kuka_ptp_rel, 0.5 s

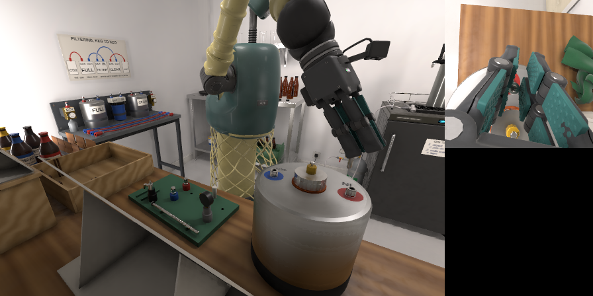R joints 145 -5 -9 95 57 -30 107, 909 -203 1098, 52 24 -82, 43 -90 1, 13. Torso joints 608. Camera 1137 -520 1219, -88 28 -38, 31 95 -1

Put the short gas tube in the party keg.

PTP_REL {A1 -2.17, A2 0.73, A3 1.27, A4 -0.70, A5 0.64, A6 2.05, A7 -1.08}
GRIP(6.6)
